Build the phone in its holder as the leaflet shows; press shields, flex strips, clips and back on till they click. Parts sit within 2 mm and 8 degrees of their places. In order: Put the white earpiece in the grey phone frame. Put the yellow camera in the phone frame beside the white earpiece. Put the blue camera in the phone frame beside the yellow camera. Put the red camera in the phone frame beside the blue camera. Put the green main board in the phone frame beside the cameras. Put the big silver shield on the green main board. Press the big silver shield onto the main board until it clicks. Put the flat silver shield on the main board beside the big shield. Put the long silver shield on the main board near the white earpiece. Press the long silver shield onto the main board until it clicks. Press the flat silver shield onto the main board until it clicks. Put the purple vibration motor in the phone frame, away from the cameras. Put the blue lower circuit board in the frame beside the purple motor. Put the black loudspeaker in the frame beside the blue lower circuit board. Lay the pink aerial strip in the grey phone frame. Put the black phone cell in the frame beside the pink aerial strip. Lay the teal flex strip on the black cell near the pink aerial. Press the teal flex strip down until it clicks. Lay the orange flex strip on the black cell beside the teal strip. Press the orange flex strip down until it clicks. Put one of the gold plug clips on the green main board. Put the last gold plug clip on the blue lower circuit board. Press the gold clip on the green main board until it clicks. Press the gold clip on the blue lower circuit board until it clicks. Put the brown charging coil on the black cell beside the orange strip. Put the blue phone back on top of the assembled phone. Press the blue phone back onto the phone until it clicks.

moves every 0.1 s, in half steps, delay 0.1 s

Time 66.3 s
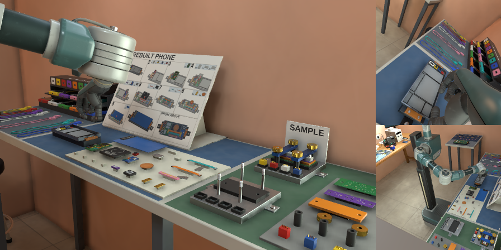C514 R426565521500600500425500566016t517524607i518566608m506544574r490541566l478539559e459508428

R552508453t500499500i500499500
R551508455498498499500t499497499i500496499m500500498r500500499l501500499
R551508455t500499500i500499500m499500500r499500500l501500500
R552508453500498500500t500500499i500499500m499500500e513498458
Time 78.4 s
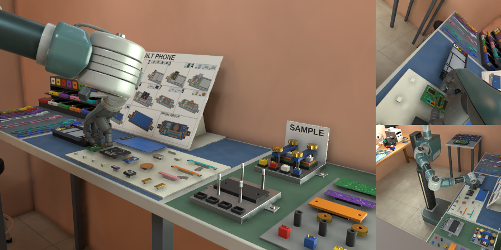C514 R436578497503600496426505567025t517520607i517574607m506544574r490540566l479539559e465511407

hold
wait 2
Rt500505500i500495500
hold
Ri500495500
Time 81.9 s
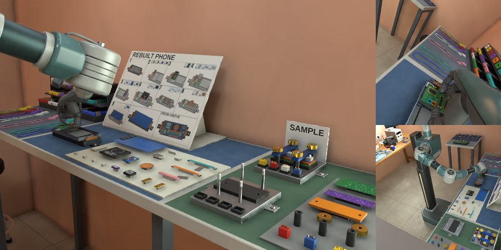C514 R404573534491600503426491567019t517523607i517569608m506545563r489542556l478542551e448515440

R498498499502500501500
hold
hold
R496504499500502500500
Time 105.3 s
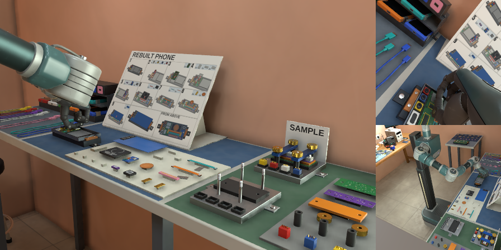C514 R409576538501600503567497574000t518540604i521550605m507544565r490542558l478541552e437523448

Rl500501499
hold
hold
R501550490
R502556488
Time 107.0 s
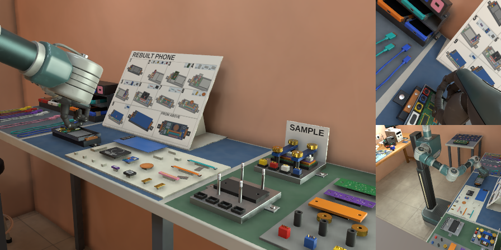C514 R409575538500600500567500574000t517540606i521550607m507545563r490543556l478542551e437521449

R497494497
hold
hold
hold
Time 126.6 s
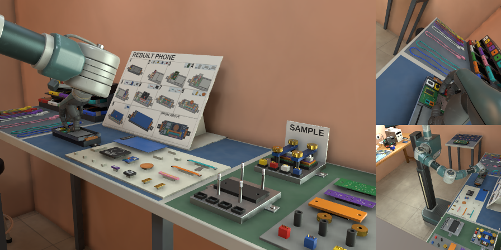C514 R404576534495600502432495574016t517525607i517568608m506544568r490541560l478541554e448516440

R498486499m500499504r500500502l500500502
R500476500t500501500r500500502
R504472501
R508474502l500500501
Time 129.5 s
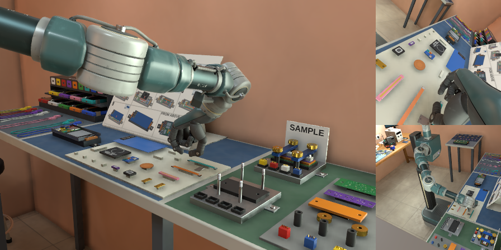C514 R501573464499600501419499559007t518531607i518563608m506543574r490540566l478539560e467508397

R517510484
hold
R496498499
hold
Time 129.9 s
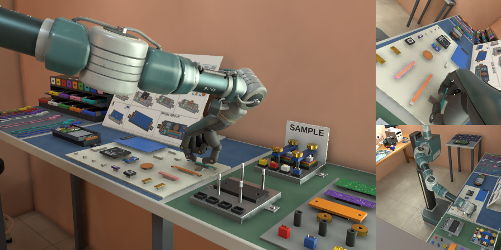C514 R507575460500600501418499558007t518531607i518563608m506543574r490540566l478539560e466508402

R496500501
R492508500498500499500
R489516497496502499500
R491518495
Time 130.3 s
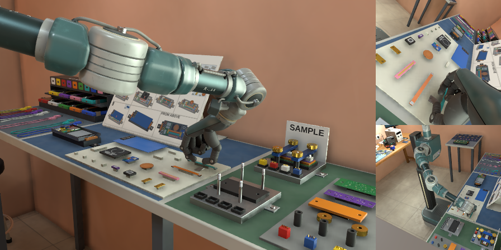C514 R507576460500600500418500558007t518531607i518563608m506543574r490540566l478539560e466508402

R495516496
R496512499
R496508501
hold
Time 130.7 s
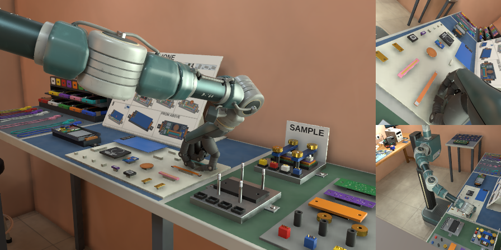C514 R506580459500600499419501558007t518531607i518563608m506543574r490540566l478539560e466510402

Ri499500500
Rt500499499
hold
Rt500502500i500498501
Rt500504500i500496500
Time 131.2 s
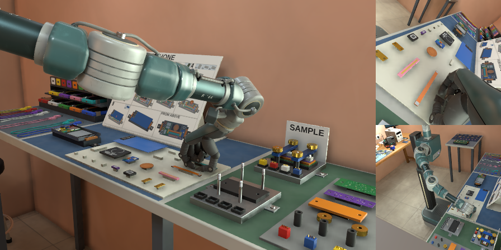C514 R506581459500600499419501558007t518531606i518563607m506543574r490540566l478539560e466510402

hold
Rt500503500i501495500
Rt500502500i501495500
Rt500501500i500498500
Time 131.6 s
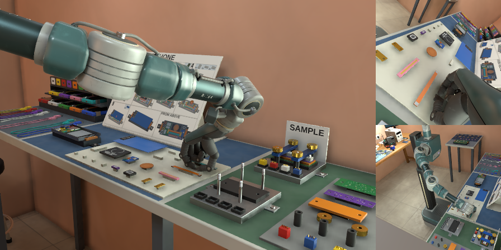C514 R506580459500600499419501558002t518534606i518560608m506543574r490540566l478539560e466510403

Rt500500499i500498499m500500499r500500499l501500499
Rt500502498i500497498m500500497r500500497l501500497
hold
R496494499t501504498i501496498m500500497r500500497l501500497
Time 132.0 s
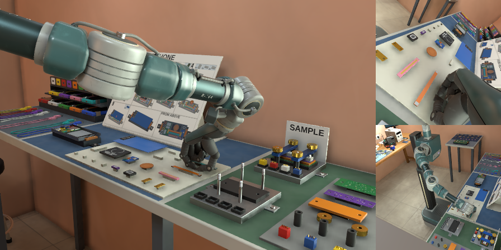C514 R506581459500600499419501558002t517534606i518559607m506543572r490540565l479539558e466510403

R496488499i501496499m500500497r500500497l500500498
R496480499m500500497r500500497l500500498
R496476499m500500497r500500497l500500498
R496474499m500500497r500501497l501501498
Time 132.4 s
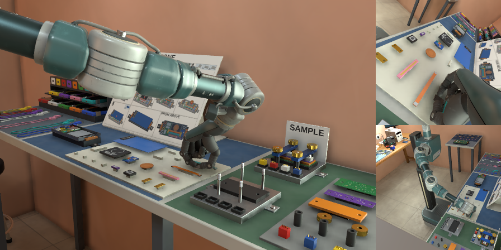C514 R506578459500600499419501558002t518534606i519559608m506543569r490540561l479539555e466509401

R496476499
R496484499m500501498l500501499
hold
Ri500496498m500501498r500501499l500501499
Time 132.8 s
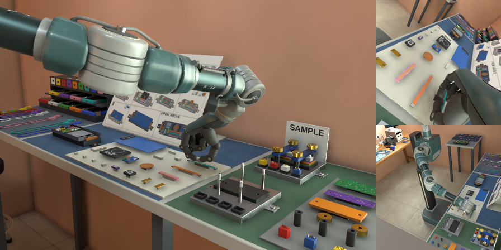C514 R506574459500600499419501559003t518534606i519559608m506544566r490540559l479540553e467508399

hold
hold
Rr499501499
R494498500
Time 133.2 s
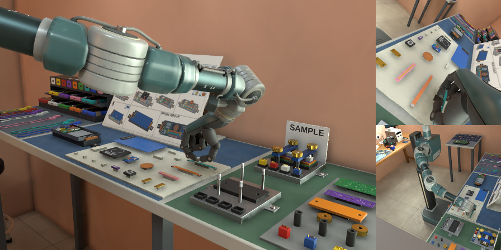C514 R506574459500600499419501558003t518534606i518559608m506545564r490541558l479541552e467508399

hold
hold
hold
R470484516e503492484
R439472536502500499500e506490466
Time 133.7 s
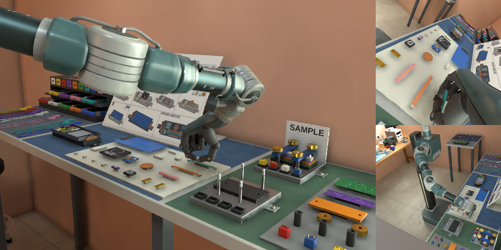C514 R506574459500600499419501558003t518534606i518559608m506545564r490542557l479541552e467508399

R411468555504502499500e504494466
R392476568
R381482575504502501500
R381486577504502501500
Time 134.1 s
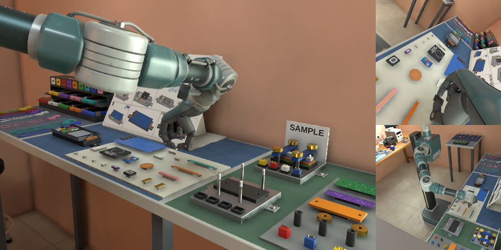C514 R489569470501600500419501559003t518534606i518559608m506545564r490542557l479541552e467506392

R381488575504504501500e498508520
R381490575504504501500e497506530
R382492573504502501500e494510540
R383494576504502501500t500503499e491512550
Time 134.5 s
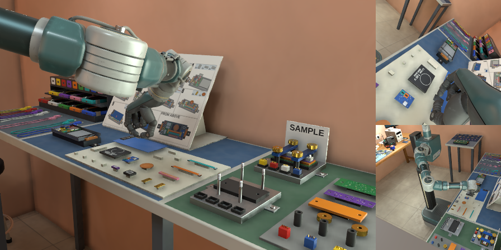C514 R464567487501600502421499561003t518534606i518559608m506545564r490542557l479541552e467508396

R381498575504502501500e489510557
R381498575504502501500
R382500573504502501500t500505498
R381502575504504501500
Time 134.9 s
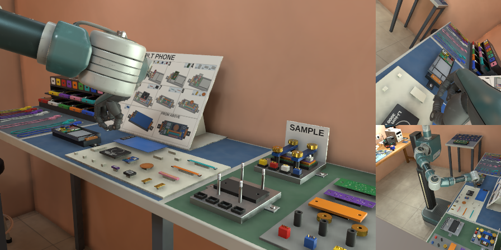C514 R443566501500600504421497562003t518533607i518558608m506545564r490542557l479541552e465510409

R381506575504504499500e468512580
R384508574504502499500e463508583
R394508568504502499500e458510577
R405512559504502501500e457514568
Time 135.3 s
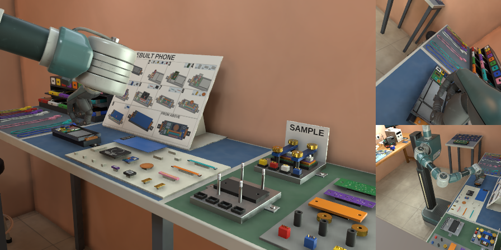C514 R415568520500600507423496563003t518534607i518558608m506545564r490542557l479541552e458513426

R426522545504502501500e462516551
R449526531
R475518515
hold
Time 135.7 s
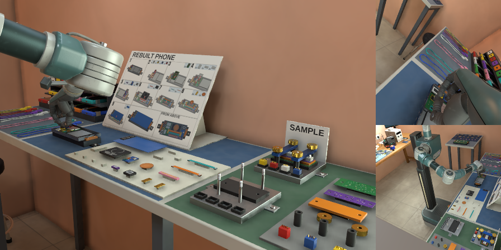C514 R399572531500600509424494564003t518534607i518558608m506545564r490542557l479541552e450516438

hold
hold
hold
hold
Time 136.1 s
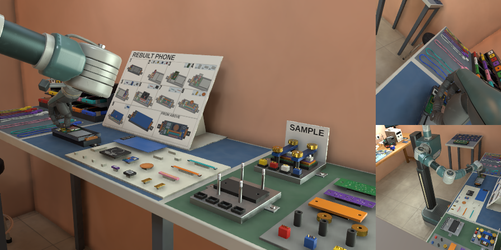C514 R399573531500600509424494564003t518534607i518558608m506545564r490542557l479541552e449516439

hold
R498500499
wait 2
R498504499
R500508500
R498510499
R498510501
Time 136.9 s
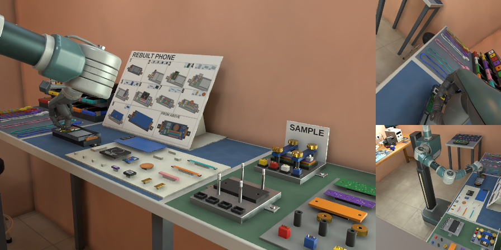C514 R399574531500600509424494564003t518534607i518558608m506545564r490542557l479541552e449517438

R498508501
R498506499
R496502499500500500500
hold
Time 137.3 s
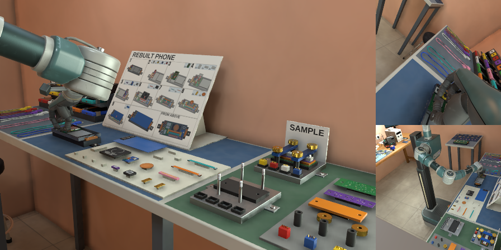C514 R399576531500600509424494564003t518534607i518559608m506545564r490542557l479541552e448518438

hold
R498500499t500503499
Rt500501499i500498499
Rt500499500i500501500
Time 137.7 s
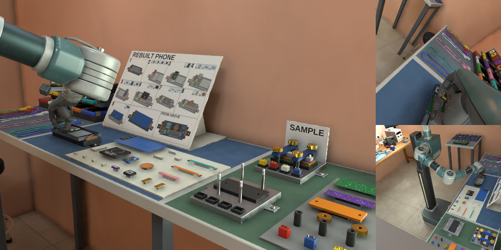C514 R399576531499600509424494564003t518534607i518559608m506545564r490542557l479541552e448518438

hold
Rt500498500i500503500
Ri500503500m500499503r500500502l500499502
Rm500499505l500500503
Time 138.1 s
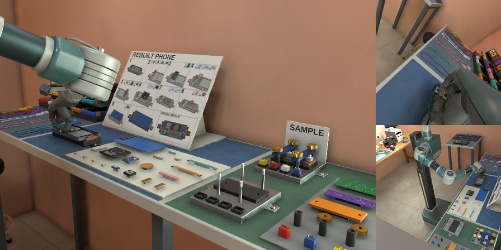C514 R399576531499600509424494564005t518533606i518560608m506545564r490542558l479541552e448518438

hold
Rr500500502l500500502
R498496499
R498490499
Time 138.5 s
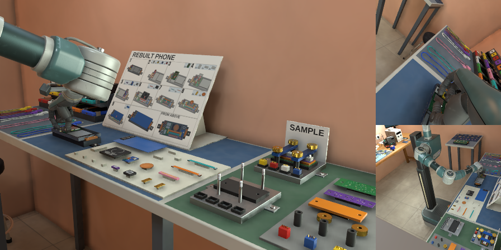C514 R399576531499600509424494564006t518532606i518562608m506544569r490542560l478541555e448518438

R498480499m500500502r500500502l501499502
R500474500m500500504l501499503
R504474499r500500502l501499503
R506478500m500500503r500500502
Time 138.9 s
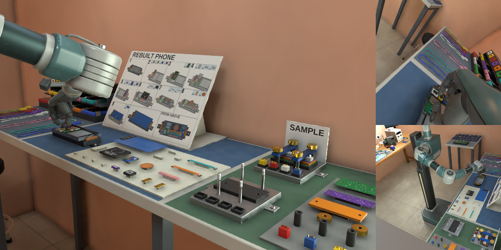C514 R399571531500600509424494564006t518532606i518562608m506544572r490542563l479540558e449516438

R504486499
Rr500500502
Rr500499501
Rr500499501
R496500501t500502500i500497500r500499501
R495504503496502499500t500505500i500495500
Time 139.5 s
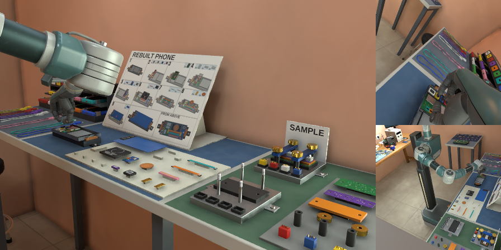C514 R401569531499600509424494564006t518532606i518562608m506543574r490541565l479539559e450515438

R495510503494504500500i500495500
R493514504492504500500i501495500
R493518504490504499500i501494500
R493514504490504499500t500501500i501495499
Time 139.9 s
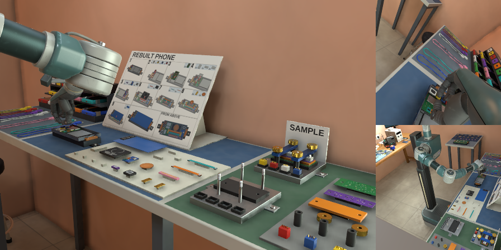C514 R400571532499600505425496566000t518536606i518557608m506543574r490540566l479539559e449515440

R495512503492504498500t500502500i500496499
R498512501t500503500
R498514499t500504500
R499516498t500504500
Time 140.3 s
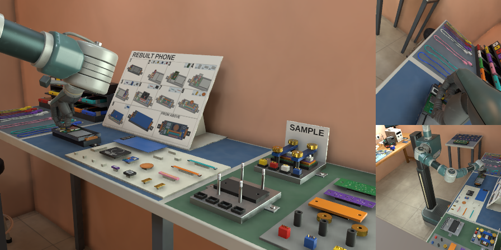C514 R399574532501600500427501568000t518538607i519552608m506543574r490540566l479539559e447515442

R499516498t500501499
R499520496t501503498i501496498m500500499r500500499l500500499
R499526496t501505497i501493497m500500497r500500497l500500497
R500530494t501507496i501492497
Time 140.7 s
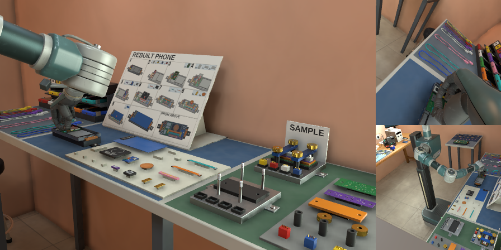C514 R399576532500600500427500568000t517540606i519552607m507543574r490540566l479539559e446517442

R502536492m500500497r500500497
R503538490m500500497r500500497l501501498
R503534490t501507498m500500497l501501498
R502524492i501494499m500500497r500500497l501501498e501502498
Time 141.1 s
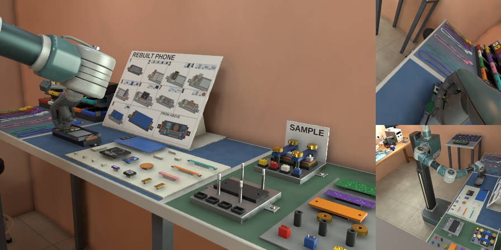C514 R399576532500600501427499568000t518540604i520551605m507544570r490540562l479540556e446517442

R499512496e502494501
R499502498m500500497r500501497l500500498
R497494497
R497488497m500500497r500501498l500500498
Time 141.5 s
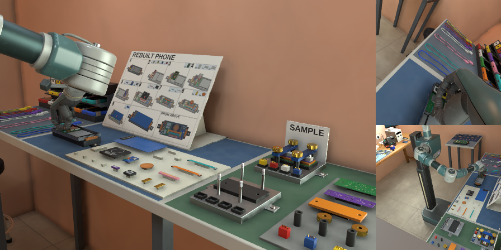C514 R399576533500600500427500568000t518540605i520550606m507544566r490540559l479541553e446516443

R499482498m500501498r500501498l500501498
R498486499t501508496i501493496m500501498
Rm500501499r499501499
Rr499502499
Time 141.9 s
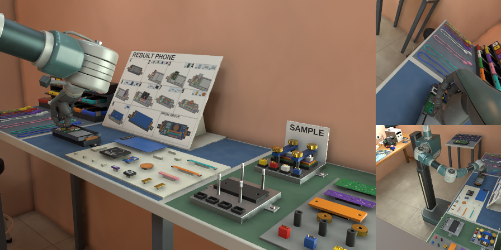C514 R399574532501600500427501568000t518540606i520550607m507545563r490542556l478541551e447514442

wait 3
Rt500502499i500498499m500501498r500501499l500501499
Rt500501499i500499499m500500501r500500501l500500501
Rm500499503r500499503l501499502
Ri500499499m500499505r500498504l501498503
Rl501499503
